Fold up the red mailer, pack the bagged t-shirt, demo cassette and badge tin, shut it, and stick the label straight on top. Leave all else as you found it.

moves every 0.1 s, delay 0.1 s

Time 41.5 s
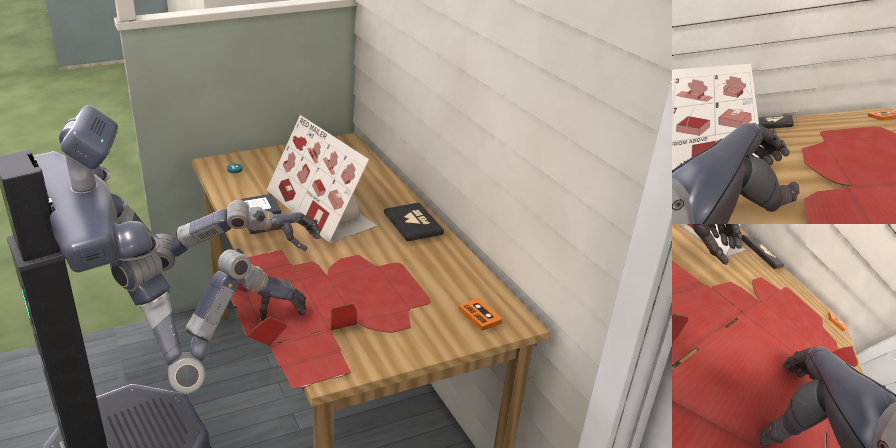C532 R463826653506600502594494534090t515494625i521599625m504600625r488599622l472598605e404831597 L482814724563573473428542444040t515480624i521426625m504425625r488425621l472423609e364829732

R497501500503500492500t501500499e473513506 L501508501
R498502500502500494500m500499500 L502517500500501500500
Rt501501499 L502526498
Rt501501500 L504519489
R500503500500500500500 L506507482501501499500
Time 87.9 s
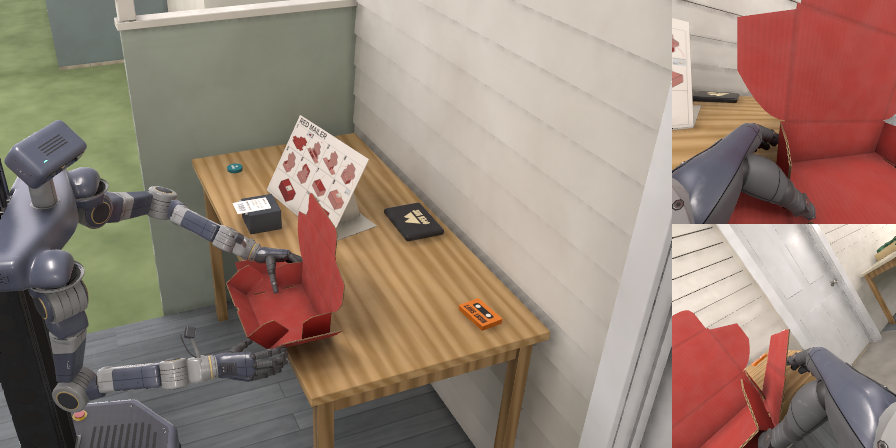C532 R456817605561520577579480443096t516489623i521606624m504606625r487607621l472604602e333843596 L469825686546564438412528462095t525508623i521402626m504394625r487393622l472396603e362798758

hold
Li500502500
hold
Lt488502499
hold
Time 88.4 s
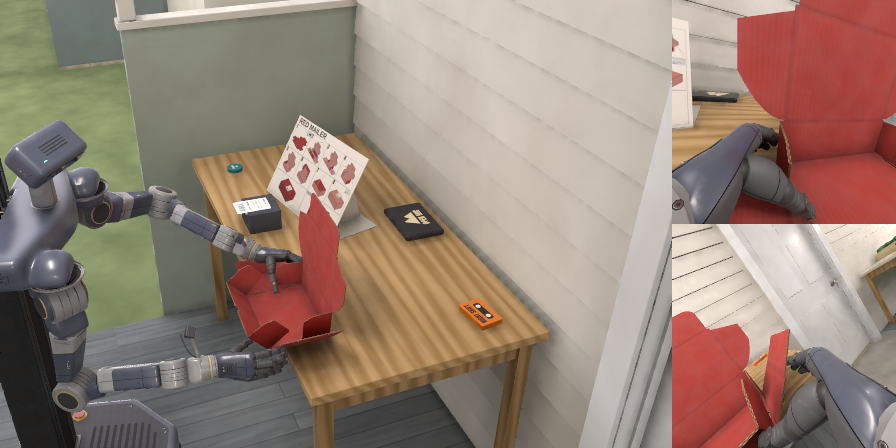C532 R456817605561520577579480443096t516490623i521606624m504606625r487607621l472604602e333843596 L469825686546564438411528463095t525508623i520403626m504394625r487393622l472396603e362798758

Li501503501
hold
Rt500502500 Li501505501
Li501504501
hold
Rt500502501 Li500504501
Li500504501
Rt501502501 Lt488502498
hold
Rt501501500 Li501504501
hold
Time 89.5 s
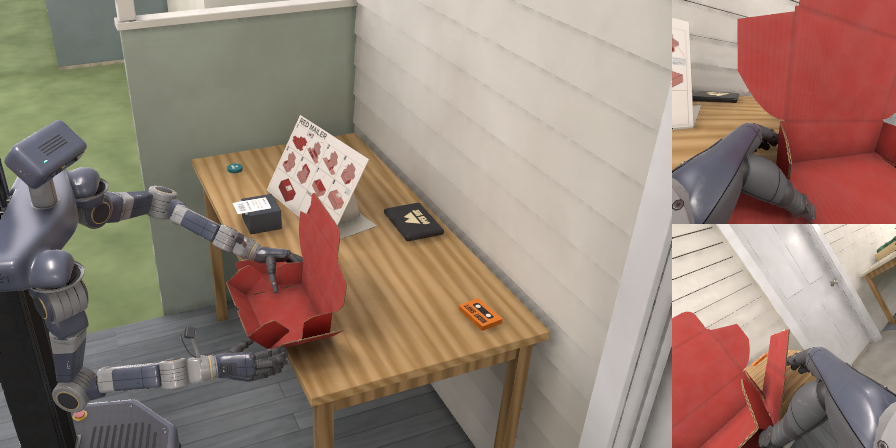C532 R456817605561520577579480443096t515491623i521606624m504606625r487607621l472604602e333843596 L469825686546564438412528463096t525509623i520403626m504394625r487393622l472396603e362798758

Li501504501
hold
Li501503501
hold
Lt488501499
hold
Li501503500
R501497501499499499500
R503492504498499497500 Li501502500
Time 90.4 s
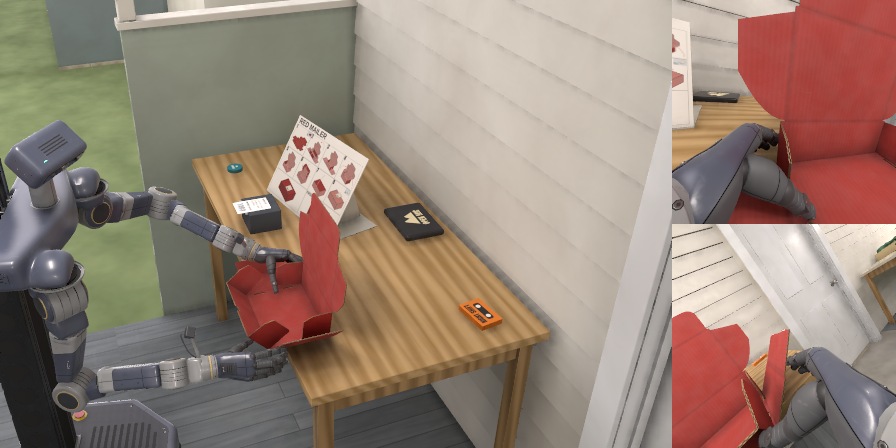C532 R456817605561520577579479443096t515491623i521606624m504606625r487607621l472604602e333843596 L469825686546564438412528462096t525508623i521402626m504394625r487393622l472396603e362798758

R504489505497498496500 Lt488502499i500502501
R504488506497498496500 Li500503501
R502492505498499497500 Lt488503498i501503501
R501496502
Rt503501500
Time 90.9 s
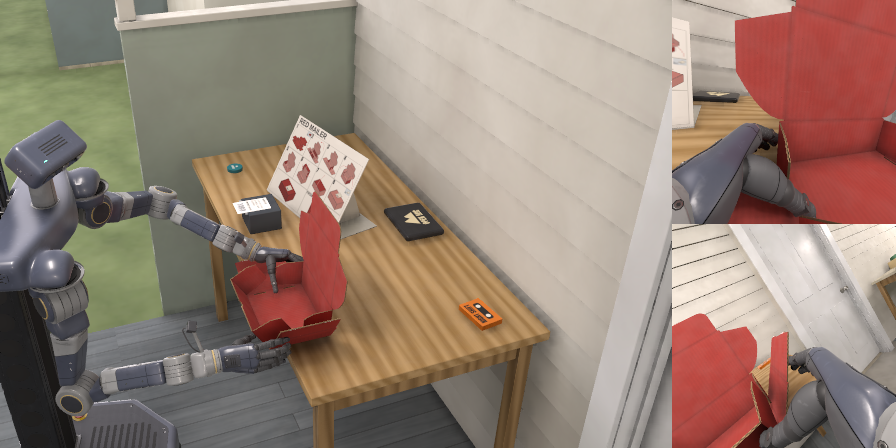C532 R458813608560520578579472446096t514491623i521606624m504606625r487607621l472604602e336843593 L469825686546564438412528462096t525509623i520401626m504394625r487393622l472396603e362798758

hold
Rt503501501 Lt487503498
Rt503501501
Ri501501500
Lt487504498
Rt502505502i500498501m500497500r500497500l500498501
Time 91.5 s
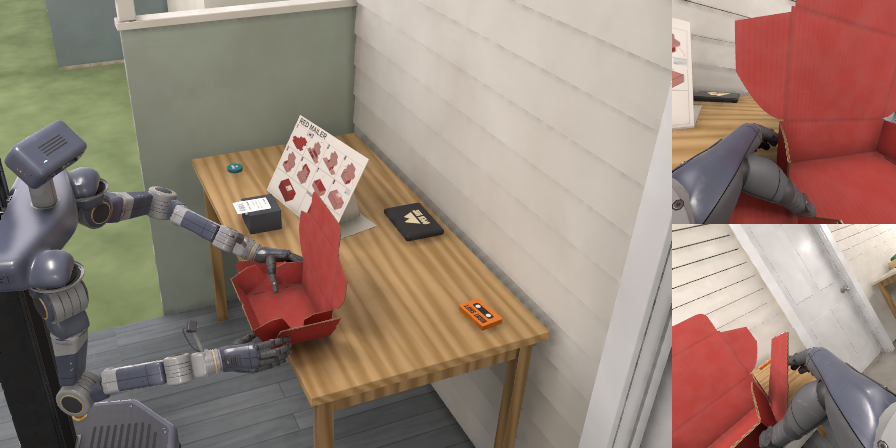C532 R458812608560520578579472446096t515491623i521606624m504606625r487607621l472604602e336843592 L469825686546564438412528462096t525509623i521401626m504394625r487393622l472396603e362798758

R500497502496500499500t500505502i500490501m500489500r500489500l500492504
R501494505492500497500t500504501i500488501m500488500r500488500l500492504 Lt487504498
R502492507490500496500t501505501i500492501m500500501r500495500l500496502 Lt487505497
R503492507490500496500t502508501i500501501m500504500
R503493507490500496500t502511501i500500501m500501500r500498500l500498501
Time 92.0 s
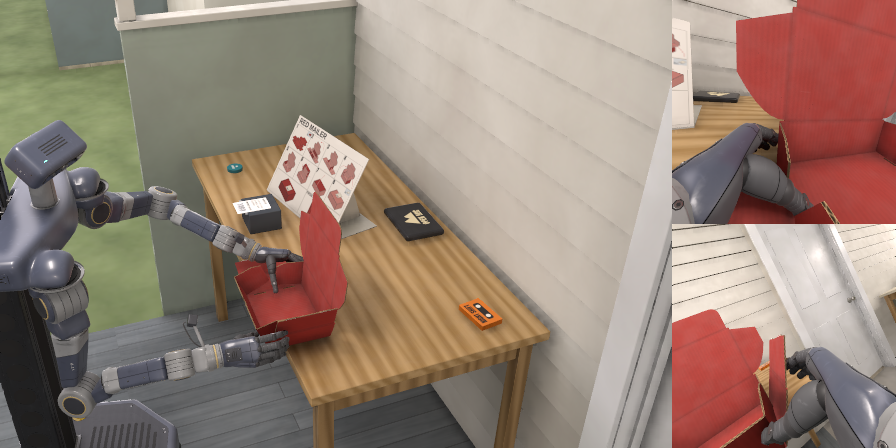C532 R458811609560525576579464450086t513495624i521595626m504597625r488596622l472597606e337843591 L469825686546564438412528462096t525509623i521401626m504394625r487393622l472396603e362798758

R502494509491500496500 Lt487506497
R502495509491501497500
R503495509492501497500 Lt487507497
R502496507495500498500i500499500m500499500r500499500
R500499503498500499500 Lt487508496
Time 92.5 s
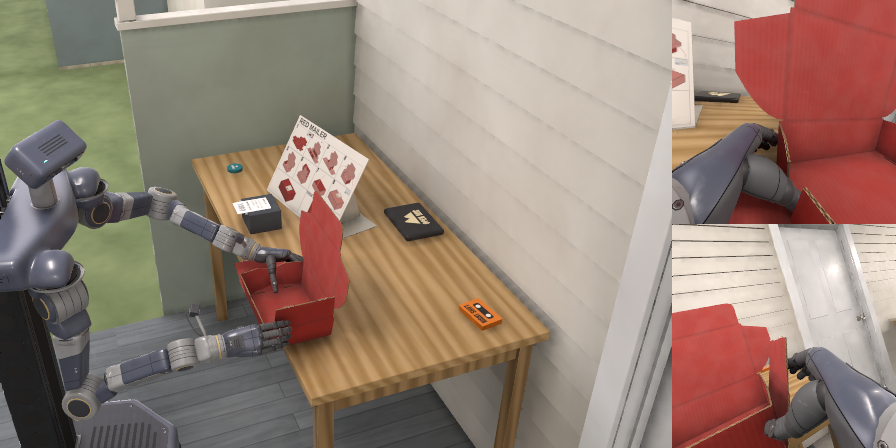C532 R460808613562535570576450458078t512503625i520595626m504598625r488594621l472595607e340843588 L469825687547564439412528461096t525510623i520401626m504394625r487393622l472396603e362798758

R500500501m500499500
R500500501t503504500i501499500r500499500l500499500 Lt487509495i502503500
hold
R502499503499500499500i501498500m500499500 Lt487509496
R504499505497500499500t503504501m500498500r500499500l500499501
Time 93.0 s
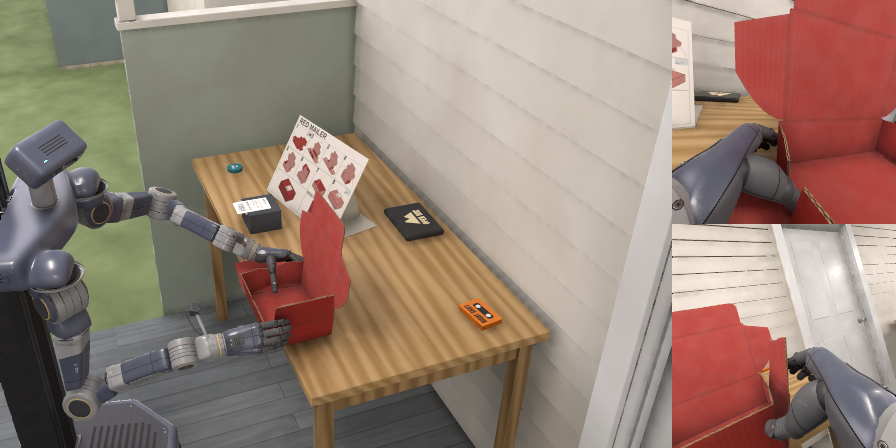C532 R460808614562536570575449458077t512504625i521594626m504597625r488593621l472594607e341843588 L469825687547564439412528461096t525512622i520403626m504394625r487393622l472396603e362798758

R505499505496499498500i500497500r500498500 Li502502501
R505499506496499498500i500498500 Lt487508496i502503501
R502498510495500498500t504504500
R497498516493500497500 Lt487508495i502505501
R494497519492500496500 Lt487508496
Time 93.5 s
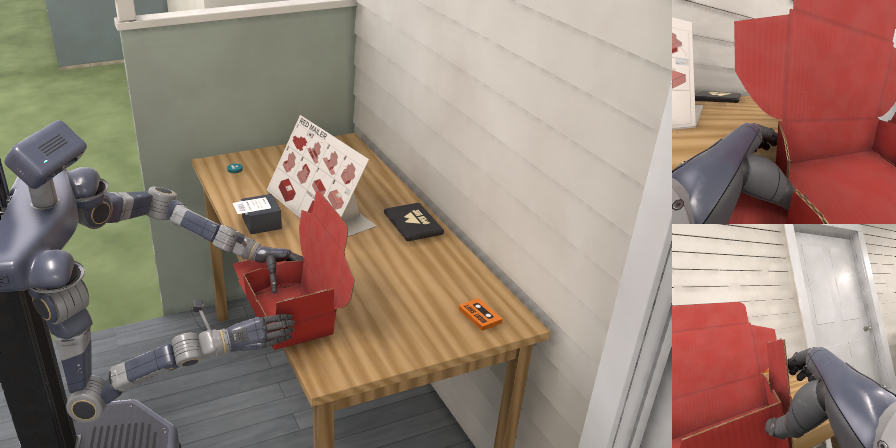C532 R462807617562540567575444464073t512505625i521592626m504595625r488591621l472593608e344842586 L470825687547564439412527461096t525513622i520403626m504394625r487393622l472396603e362798758

R493497519492500497500 Li502505501
R494498517491500497500 Lt487506497i502505502
R496500514489499498500 Lt487505497
R497500514489498498500t502501500 Lt488505497i502506501
R498501514489497499500 Lt488504498i502507501
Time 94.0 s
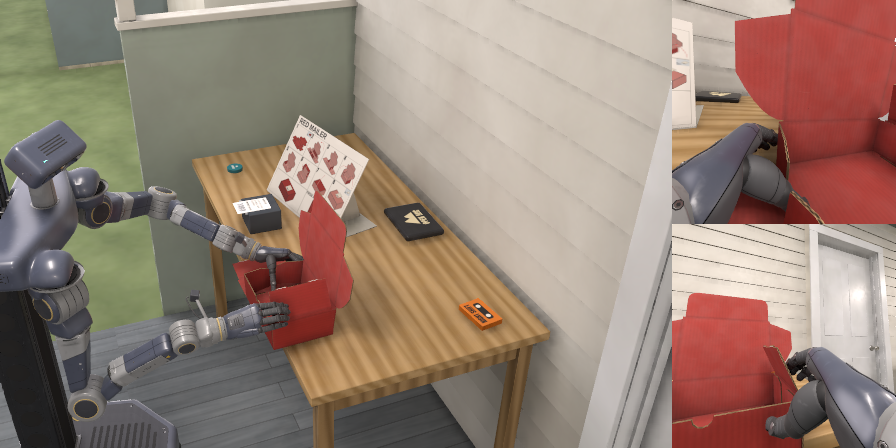C532 R459806624564548560572435475072t513507625i520593626m504595625r488591621l472593608e344842587 L470824687547564439412528461096t524516621i521402626m504394625r487393622l472396603e362798758

R498503515487496500500i502497500 Lt489503498i502506501
R499504513485496502500t502504500i502494500m500497500r500498500l500498501 Lt490502499
R501505512484496503500i501495500e520496487 Lt492502499
R501506512485496503500t502504500i501495500m500497500r500497500l500497501 Lt493501499
R501505508490497502500 Lt490500499i502504501
